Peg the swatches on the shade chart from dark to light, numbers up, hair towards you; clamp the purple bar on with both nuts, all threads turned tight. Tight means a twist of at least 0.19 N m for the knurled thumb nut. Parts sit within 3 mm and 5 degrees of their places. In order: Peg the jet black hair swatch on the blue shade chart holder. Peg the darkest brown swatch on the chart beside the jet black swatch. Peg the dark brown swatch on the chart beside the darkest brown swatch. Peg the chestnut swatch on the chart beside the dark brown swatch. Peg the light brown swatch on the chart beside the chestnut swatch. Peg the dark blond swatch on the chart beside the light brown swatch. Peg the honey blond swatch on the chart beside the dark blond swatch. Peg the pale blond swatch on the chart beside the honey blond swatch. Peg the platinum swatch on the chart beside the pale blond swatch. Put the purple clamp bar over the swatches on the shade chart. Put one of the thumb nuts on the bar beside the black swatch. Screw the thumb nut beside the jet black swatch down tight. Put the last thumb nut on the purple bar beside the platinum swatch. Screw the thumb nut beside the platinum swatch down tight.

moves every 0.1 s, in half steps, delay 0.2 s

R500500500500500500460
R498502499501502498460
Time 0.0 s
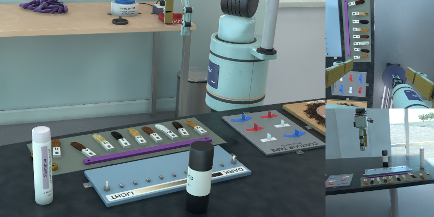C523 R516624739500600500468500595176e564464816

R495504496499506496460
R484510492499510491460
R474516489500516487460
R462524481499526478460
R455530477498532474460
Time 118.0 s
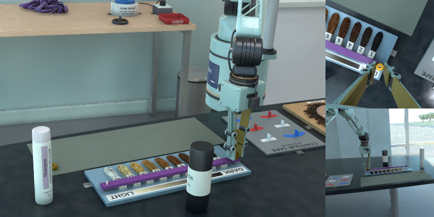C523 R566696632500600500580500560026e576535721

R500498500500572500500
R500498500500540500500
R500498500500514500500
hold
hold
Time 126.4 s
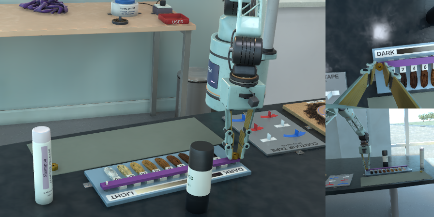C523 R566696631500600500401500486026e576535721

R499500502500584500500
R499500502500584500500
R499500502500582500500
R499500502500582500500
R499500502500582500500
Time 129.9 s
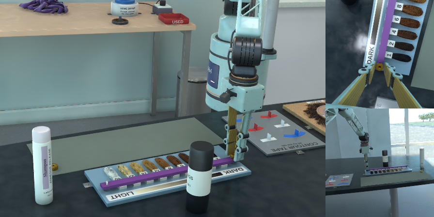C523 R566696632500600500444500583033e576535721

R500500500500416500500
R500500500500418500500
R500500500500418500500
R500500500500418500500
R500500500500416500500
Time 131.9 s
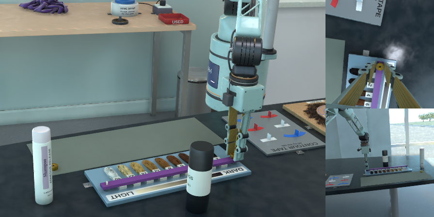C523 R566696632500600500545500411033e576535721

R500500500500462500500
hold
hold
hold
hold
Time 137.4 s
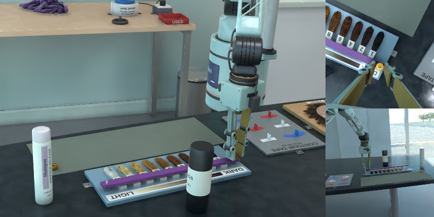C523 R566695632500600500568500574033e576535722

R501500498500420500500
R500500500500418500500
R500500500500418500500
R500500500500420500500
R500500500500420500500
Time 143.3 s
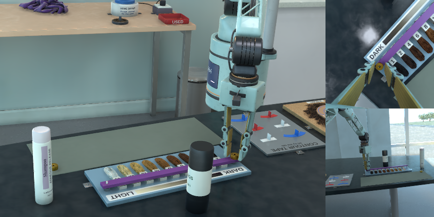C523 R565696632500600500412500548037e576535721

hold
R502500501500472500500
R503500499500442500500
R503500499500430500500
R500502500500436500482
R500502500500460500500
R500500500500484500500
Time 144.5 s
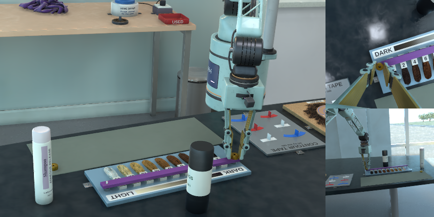C523 R566696632499600500400499498027e576535721

R502498501500570500500
R502498501500586500500
R500500500498586499500
R500500500500484500500
hold
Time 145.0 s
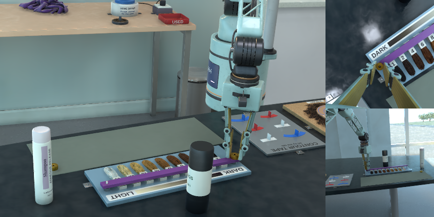C523 R566696632499600500406499535027e577535721

hold
hold
hold
R500500500500528500500
R500500500500552500500
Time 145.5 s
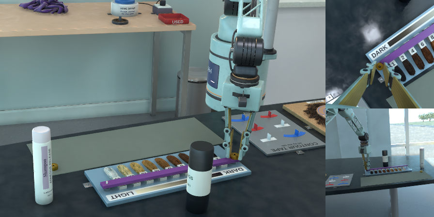C523 R566696632499600500404499529026e577535721

R500500500500542500500
hold
hold
R500500500500504500510
R500500500500502500509
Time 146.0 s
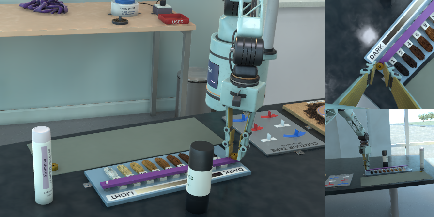C523 R566696632499600500414499550026e577535721

hold
hold
hold
hold
hold
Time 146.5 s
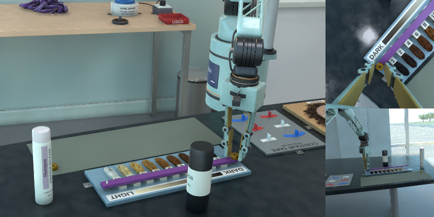C523 R566696632499600500414499551036e577535721

hold
R500500500500502500482
R500500500500508500500
R500500500500536500500
R500500500498566499500
R500500500497582501500
R500500500499584502500
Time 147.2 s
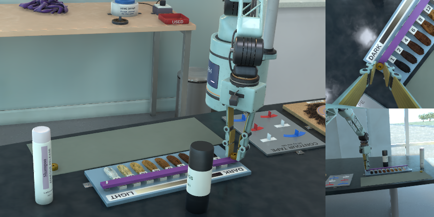C523 R566696632499600500425499566027e577535721

R500500500500584500500
R498500499498570499500
R500498500498546499500
R500498500500534500500
R500498500502532501500
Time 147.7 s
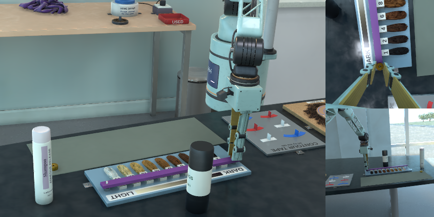C523 R566696632499600499482500598026e577535721

R500498500500532500500
R499500502500532500500
R499498502500530500500
R499498502500528500500
R499498502500522500500
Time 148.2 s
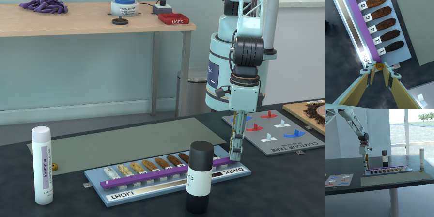C523 R566696632499600500509500600026e577535721

hold
hold
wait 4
R500500500500500500510
hold
hold
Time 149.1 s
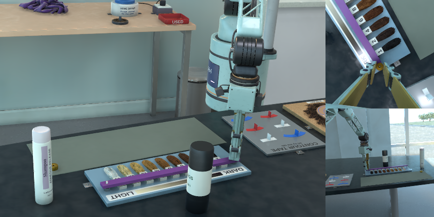C523 R566696632499600500522500598026e577535721

hold
hold
hold
R500500500500500500480
hold
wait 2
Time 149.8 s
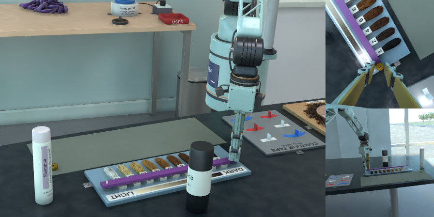C523 R566696632499600500522500598031e577535721

hold
hold
hold
R500500500500506500500
R500500500500512500500
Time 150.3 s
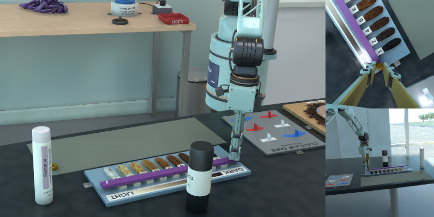C523 R566696632499600500522500598026e577535721

R500500500500514500500
R500500500500514500500
R500500500500510500500
hold
hold
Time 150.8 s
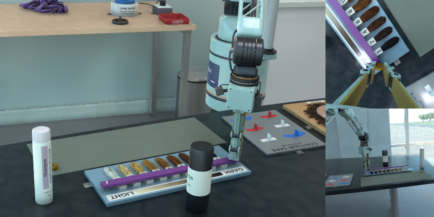C523 R566696632499600500529500596026e577535721

R500500500500504500511
hold
hold
hold
hold
hold
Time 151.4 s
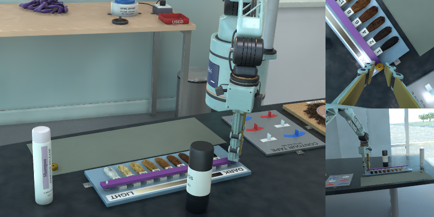C523 R566696632499600500531500595037e577535721

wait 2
R500486500
R496474501
R477456499499494502500
R453454495497488503504
R425464490495480503500
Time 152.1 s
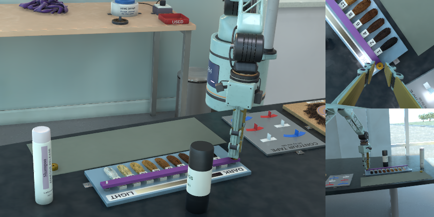C523 R565692632499600500531501595037e577534722

R405480487494474504500
R393496485494470506500
R393496487491470508500
R391494487491472508500
R391496486492472510500
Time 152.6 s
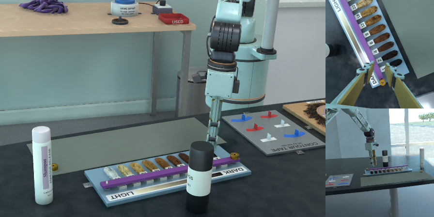C523 R543685629496600494509506599041e566530726

R391496487492472512500
R393496487492472512500
R391496486492472512500
R391500485492472512500
R393500485492472512500
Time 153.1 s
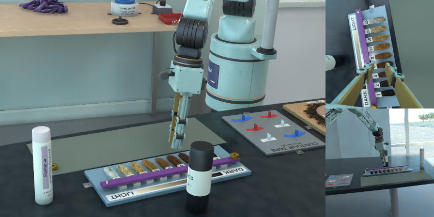C523 R514684625491599486482512598041e552532728

R393502487492472512500
R393502485494472513500
R393502485493474515500
R393502485493474515500
R393504487493472515500
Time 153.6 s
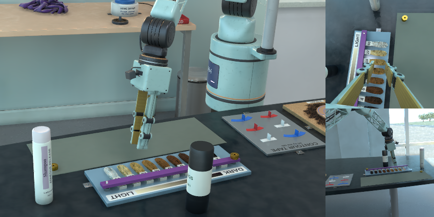C523 R485684621487597478456514589041e537537730

R391506486492472516500
R393506487492474516500
R393508485492474516500
R391508485494474517500
R391510486494474517500
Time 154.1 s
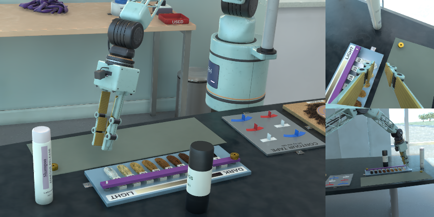C523 R457685618483594470434511574041e522546732

R393510485494474517500
R397516487494474519500
R406522485492476518500
R430536489493484515500
R456546494495492509500
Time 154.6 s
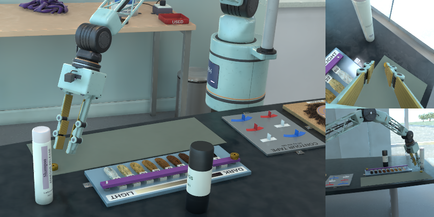C523 R429688614479590463416503555041e508560734

R480540496
R494526498
R503512497
R503506499
hold
